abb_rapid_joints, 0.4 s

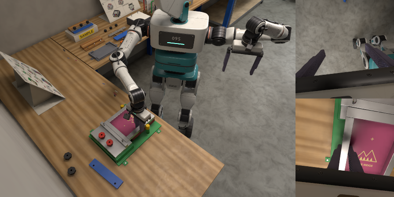R joints 84 11 -78 51 -101 94 -111, 603 -111 71, 0 0 -100, -50 -87 0, 22. L joints 157 78 -117 123 123 -115 49, 279 350 289, 0 0 -100, 0 -100 0, 128. Torso joints 374. Base. Camera 1199 97 1026, -64 -17 -75, -23 97 -2
T_ROB_R: MoveAbsJ [84.0,11.5,-78.2,51.4,-101.4,94.4,-111.4], vmax, fine, tool0;
T_ROB_R: g_MoveTo 21.5;
T_ROB_L: MoveAbsJ [156.7,77.8,-116.8,122.5,123.3,-114.9,49.0], vmax, fine, tool0;
T_ROB_L: g_MoveTo 128.0;
Set_torso [374.4];
Set_base [0.0,0.0,0.0];

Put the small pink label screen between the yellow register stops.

T_ROB_R: MoveAbsJ [84.9,11.7,-78.0,51.8,-100.9,95.4,-111.2], vmax, fine, tool0;
T_ROB_R: g_MoveTo 35.5;
